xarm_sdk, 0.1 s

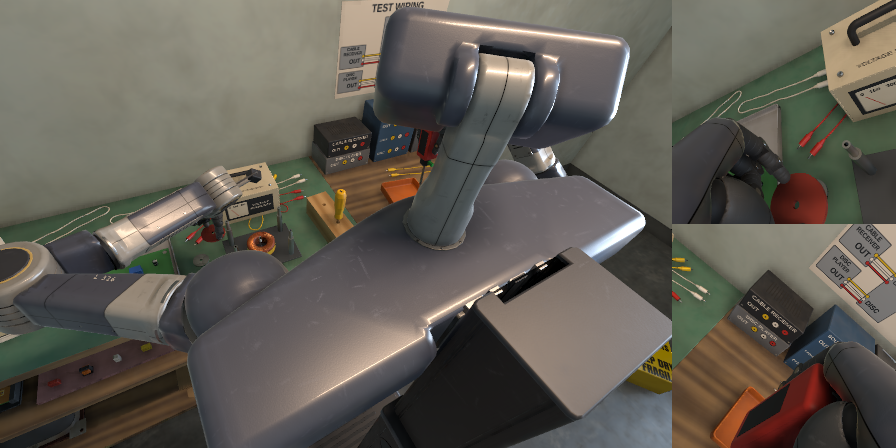R 396 -374 321, 0 0 -100, 100 0 0, 36, tips 17 13 124, 21 64 127, 6 64 126, -13 54 121, -28 56 109. L 483 194 163, -1 0 -100, -95 -33 1, 25, tips 15 -18 125, 15 -71 126, 6 -45 63, -10 -43 56, -22 -42 51. Base. Camera -118 230 789, 57 -38 -73, -48 -87 8
right.set_servo_cartesian([396.2, -373.6, 320.7, -179.7, 0.0, 90.1])
right.set_gripper_position(316)
right.move_thumb(17.3, 13.3, 124.2)
right.move_index(20.6, 64.4, 126.5)
right.move_middle(5.6, 63.7, 126.4)
right.move_ring(-12.8, 54.4, 121.2)
right.move_little(-27.7, 56.4, 109.3)
left.set_servo_cartesian([483.3, 194.2, 163.0, 179.7, 0.4, -70.9])
left.set_gripper_position(222)
left.move_thumb(15.1, -17.7, 124.6)
left.move_index(14.9, -71.0, 125.6)
left.move_middle(6.3, -44.5, 63.0)
left.move_ring(-10.1, -43.1, 55.6)
left.move_little(-22.1, -42.1, 50.7)
base.move(0.0, 0.0, 0.0)

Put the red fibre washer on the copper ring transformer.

right.set_servo_cartesian([396.2, -373.4, 321.8, -179.7, 0.0, 90.1])
right.set_gripper_position(184)
right.move_thumb(17.3, 49.3, 115.2)
right.move_index(19.7, 42.1, 118.5)
right.move_middle(5.5, 50.7, 120.5)
right.move_ring(-12.8, 54.3, 121.1)
left.set_servo_cartesian([491.6, 160.4, 163.6, 180.0, 0.0, -79.9])
left.set_gripper_position(84)
left.move_thumb(16.3, -35.5, 121.0)
left.move_index(17.2, -53.7, 120.9)
left.move_middle(6.3, -44.1, 63.4)
left.move_ring(-10.2, -43.4, 55.5)
left.move_little(-21.5, -41.6, 51.1)
base.move(0.0, 0.1, 0.0)
